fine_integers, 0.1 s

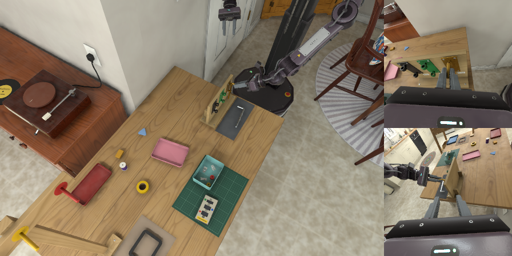R 471 -151 1035, 65 54 -53, 46 -84 -29, 40. L 629 45 903, 33 -75 -58, -93 -16 -33, 7. Base. Camera 1428 417 1932, -38 -32 -87, -66 75 1
47097,-15140,103451,-23534,-4142,-11516,4007,62886,4468,90334,17922,-17857,12258,690,0,0,0

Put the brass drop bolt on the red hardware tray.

47090,-15123,103458,-23547,-4148,-11512,4007,62892,4534,90590,17926,-17869,12225,0,-1,1,1
